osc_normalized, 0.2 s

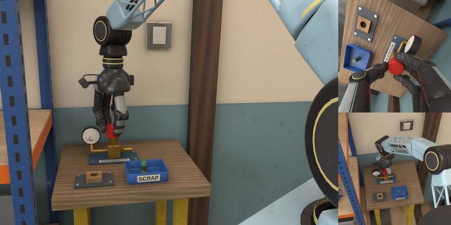R 796 -122 108, -1 1 -100, 99 -13 -1, 34, tips 0 -26 176, 30 8 173, 0 32 178, -30 8 173. Camera -6 375 398, 72 -65 -25, -66 -75 3

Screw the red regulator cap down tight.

[-0.001, -0.003, -0.001, -0.010, 0.001, -0.566, 0.74, 0.000, 0.000, 0.000, 0.000, 0.000, 0.000, 0.000, 0.000, 0.000, 0.000, 0.000, 0.000]
